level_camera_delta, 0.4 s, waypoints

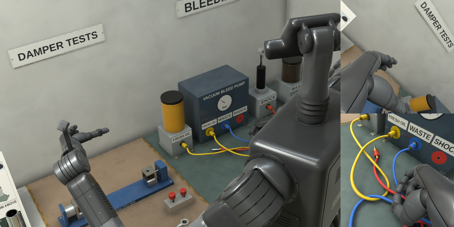R 263 1111 1437, -26 91 -33, -79 0 62, 0, tips 19 41 106, 19 57 107, 6 45 63, -10 43 56, -22 42 51. L -298 737 1074, 49 17 86, 87 -21 -45, 96, tips 15 12 123, 21 -106 124, 4 -106 125, -13 -107 122, -28 -104 102. Base. Camera 1124, -5 54 84, 100 8 0

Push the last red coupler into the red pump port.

R504500496500485500500t501511494i502489494m500500501r500500500l500499501 L500500500500500500500 B500500500
